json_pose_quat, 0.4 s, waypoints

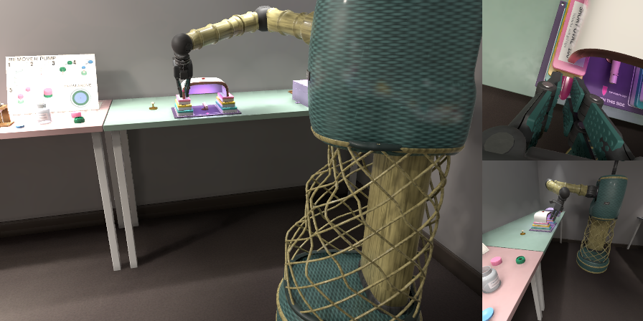R 690 -449 927, 11 -42 -90, -96 -26 1, 14. Base. Camera 381 1219 1233, 3 -93 -36, -100 -3 -1
{"arm": {"position": [0.690, -0.449, 0.927], "rotation": [0.137, 0.776, -0.591, 0.172], "gripper": 0.014}, "base": [0.000, 0.000, 0.000]}

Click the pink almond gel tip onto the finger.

{"arm": {"position": [0.595, -0.488, 0.879], "rotation": [0.138, 0.776, -0.592, 0.167], "gripper": 0.013}}
